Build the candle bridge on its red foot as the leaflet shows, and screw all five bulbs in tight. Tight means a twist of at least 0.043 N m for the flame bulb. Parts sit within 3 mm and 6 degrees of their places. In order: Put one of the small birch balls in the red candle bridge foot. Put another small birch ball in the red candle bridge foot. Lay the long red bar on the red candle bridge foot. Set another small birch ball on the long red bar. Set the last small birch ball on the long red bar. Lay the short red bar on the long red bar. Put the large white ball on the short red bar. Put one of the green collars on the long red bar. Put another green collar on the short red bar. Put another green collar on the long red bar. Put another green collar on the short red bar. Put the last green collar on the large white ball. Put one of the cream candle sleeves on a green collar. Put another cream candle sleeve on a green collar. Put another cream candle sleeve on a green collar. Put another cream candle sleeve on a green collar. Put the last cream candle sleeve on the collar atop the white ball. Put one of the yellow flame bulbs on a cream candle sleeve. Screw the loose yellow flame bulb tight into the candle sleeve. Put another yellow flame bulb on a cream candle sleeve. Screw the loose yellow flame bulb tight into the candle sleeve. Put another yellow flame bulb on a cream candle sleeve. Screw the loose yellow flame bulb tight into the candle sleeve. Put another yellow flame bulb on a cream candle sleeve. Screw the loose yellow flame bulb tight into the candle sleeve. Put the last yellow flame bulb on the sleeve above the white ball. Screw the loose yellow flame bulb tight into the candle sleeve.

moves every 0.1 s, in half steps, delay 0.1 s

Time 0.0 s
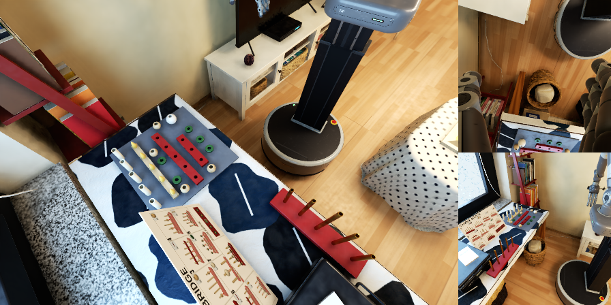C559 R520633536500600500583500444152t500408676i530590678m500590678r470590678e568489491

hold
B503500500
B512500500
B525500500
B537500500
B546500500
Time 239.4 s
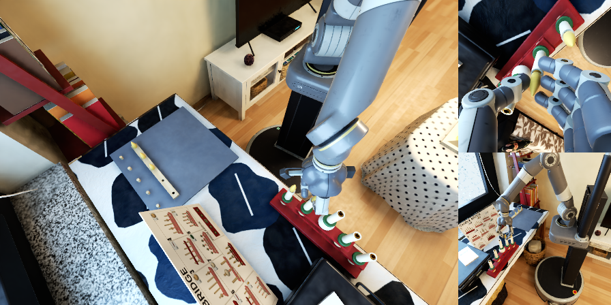C559 R559650300515598485539508592013t500482676i530513677m500518678r470512677e577515377

R500500500507538495500
hold
hold
R501500502498492501500t500503499
R501500502497482503500t500501500m500498500
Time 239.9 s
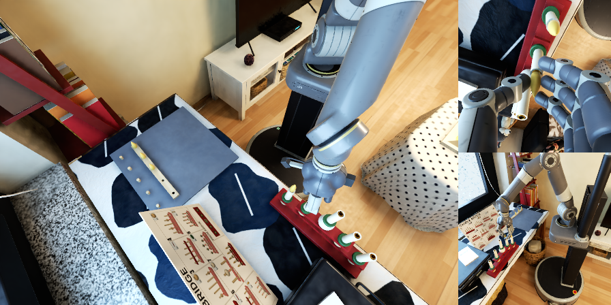C559 R559650300515598485544507589013t500482676i530513677m500519678r470512677e578515377

R500500500492448507500t500499500i500501500m500501500r500501500
R500500500488414513500t500498500i500503500m500502500r500503500
R500500500484398514500t500497500i500504500m500504500r500504500
R503500501484396514500t500496500i500505500m500504500r500505500
R501500502485396516500i500503500m500502500r500503500
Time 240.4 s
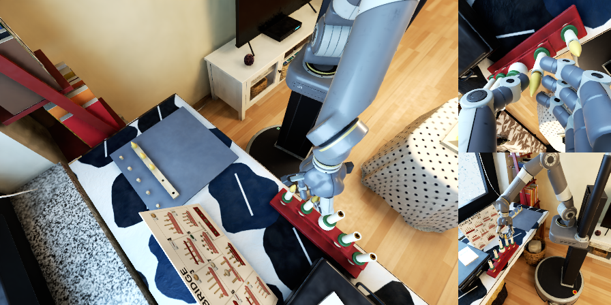C559 R560650300515598485470519594020t500479676i530517677m500522679r470515677e574515378

R500498500485396516500i500502501r500504501
R500498500484398514500i500502501m500499500r500504501
R500500500484398514500t500499500i500502501
R501500502485396516500i500502500m500499499r500503500
R500500500487396516500r500502500
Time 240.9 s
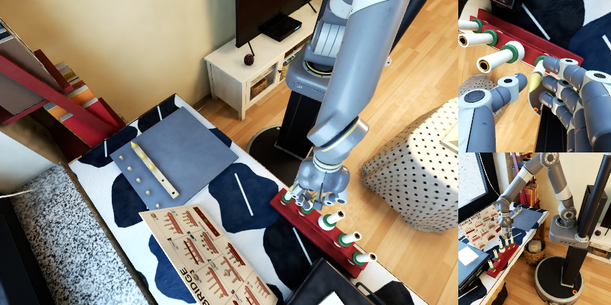C559 R560650300514598485404517522022t500477676i530520678m500522679r470520678e569515380

R500500500486398514500e472502506
R500500500484398514500
R499500503484396514500
R501498502484396514500
R497500499485396516500
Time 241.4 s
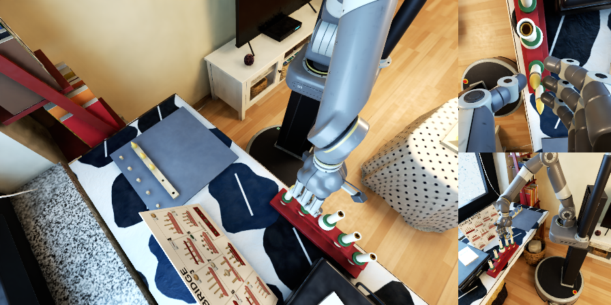C559 R560650300515598485430500429022t500476676i530521678m500522678r470521678e562515382

R498500501485396516500
R500500500484394514500
R500500500484392514500
R498500501485392516500
R500500500485392516500
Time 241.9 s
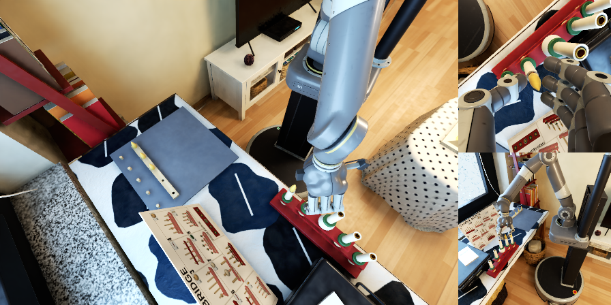C559 R559650300515598485526482405022t500476676i530521678m500522678r470521678e555517384

R500500500485392516500
R497500499485392516500e461510510
R498500501483392517500
R500500500484392514500
R502498499484392514500
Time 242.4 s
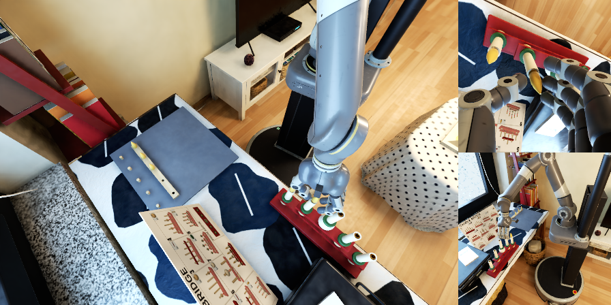C559 R559649300515598486598484490022t500476676i530521678m500522678r470521678e545519387

R499500498485392516500
R500500500483392517500t500505499i500496500m500496500r500496500
R500500500485392516500t500505499
R500500500486408514500t500505500i500496500m500496500r500496500
R499500498492446507500t500504500i500496500m500495500r500496500
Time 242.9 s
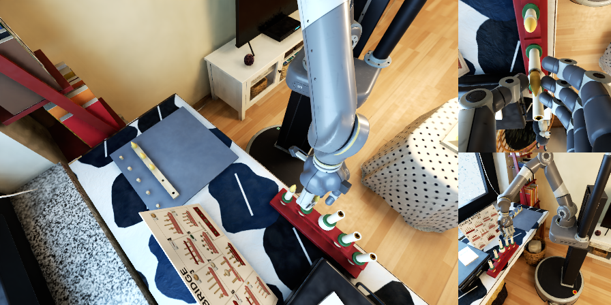C559 R559649300515598485569500572015t500481675i530518678m500519678r470518678e534524389

R500500500497480503500t500504500i500496500m500501500r500496500
R500500500500500500500t500499500i500496500m500500499r500496500
R500500500505526496500t500502499i500501500m500497499r500501500
R501502502511568490500t500504498i500500499m500495498r500500499
R501500502514598486500t500506498m500495499
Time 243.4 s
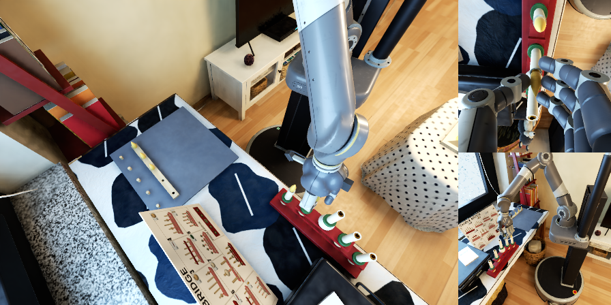C559 R559650300515598486586495551013t500482675i530514677m500519678r470515677e536524389

R501500502515608484500
R500500500515610484500
R500500500517610483500t500504499m500495499
R502500499517610483500
R502500499515610484500m500494498
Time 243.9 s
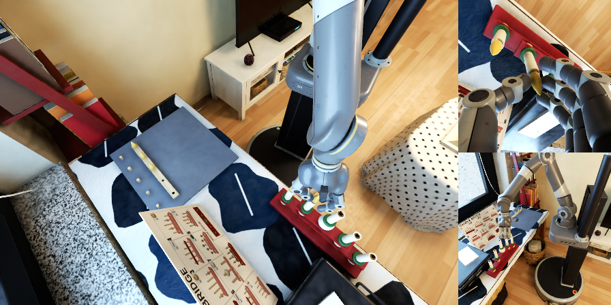C559 R559649300515598485589480459012t500483675i530514677m500519679r470514677e547519386

R502500499515608484500
R502500499517608483500
R502500499517608483500
R499500498516610486500
R499500498516608486500
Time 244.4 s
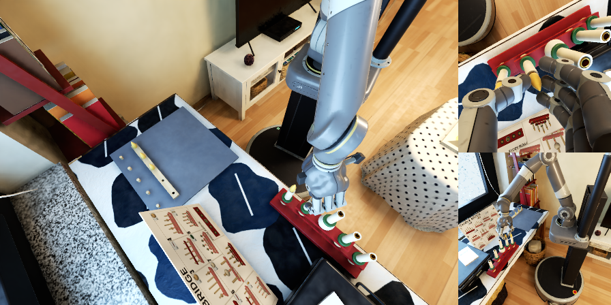C559 R559650300514598486504485401012t500483676i530514677m500519678r470514677e557516384

R499500498515606484500
R499502498515604484500m500496499
R500502500515604484500
R499500498516604486500
R499500498516604486500t500505498
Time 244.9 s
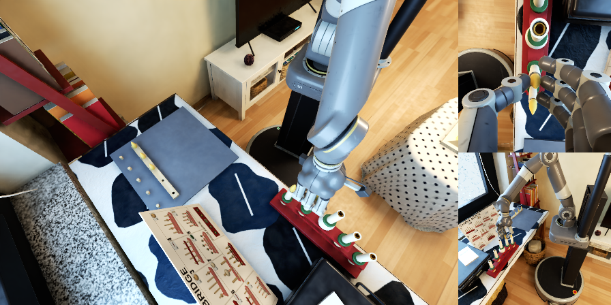C559 R560650300515598486412506453013t500482676i530514677m500518678r470514677e564515382

R499500498515604484500
R500500500515604484500
R498502501516604486500
R498502501516604486500
R499500498516604486500
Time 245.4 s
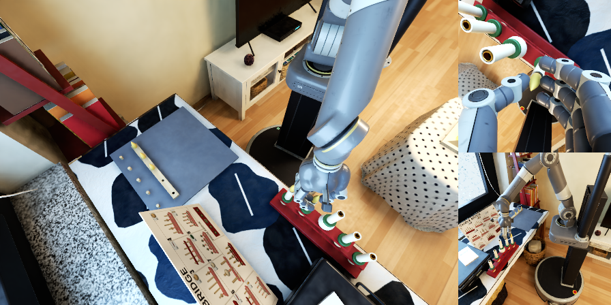C559 R560650300515598486411520542013t500482676i530514677m500518678r470514677e570515380

R497500499515604484500
R498502501515604484500
R498502501516604486500
R498500501516604486500
R498500501516604486500e513500495
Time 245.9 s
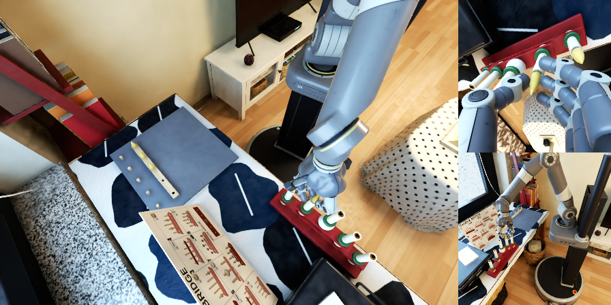C559 R560650300515598485492516598013t500482676i530514677m500518678r470514677e575515378

R498502501515604484500
R498502501512580487500i500499500
R501500502507538495500
hold
hold
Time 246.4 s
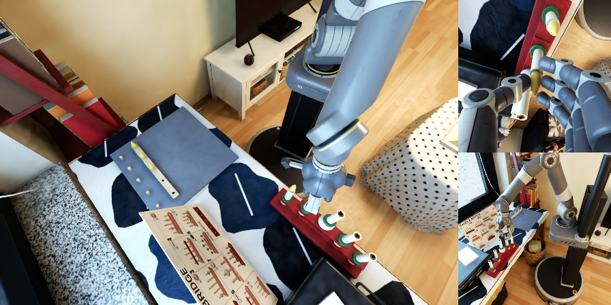C559 R559650300514598486548506588013t500483675i530513677m500519679r470514677e578515377

R501500502498492501500t500503499m500496499
R501500502496482501500t500501500m500499500
R501500502492448507500t500499500i500501500m500501500r500501500
R500500500488414513500t500498500i500503500m500502500r500503500
R502500499485398516500t500497500i500504500m500504500r500504500
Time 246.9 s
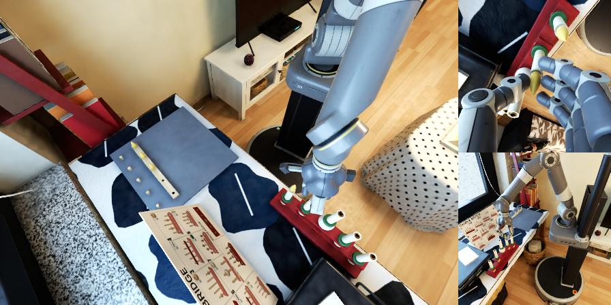C559 R559650300514598486501515599016t500481676i530515677m500520679r470516677e576515378

R502500499484396514500t500497500i500504500
R501498502484396514500m500502500
R498498501485396516500t500498500i500503501r500502501
R500500500485396516500t500498500i500503501m500499500r500502501
R502500499484398514500i500503501m500499499r500502501
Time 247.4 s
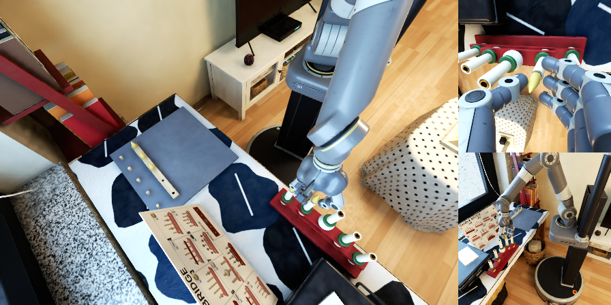C559 R560650300514598485421520558022t500478676i530519678m500523679r470519677e571515379

R500500500484398514500r500502500
R499500503484396514500r500502500
R501500502487396516500
R500500500485398516500i500501500
R500500500484398514500
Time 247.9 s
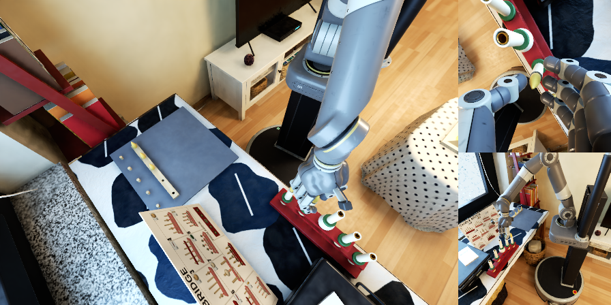C559 R560650300514598485408508463022t500477676i530521678m500522678r470521678e565515381

R498498501486396514500
R497498499485396516500
R500500500485396516500e472504510
R501500502486396514500
R498500501484396514500
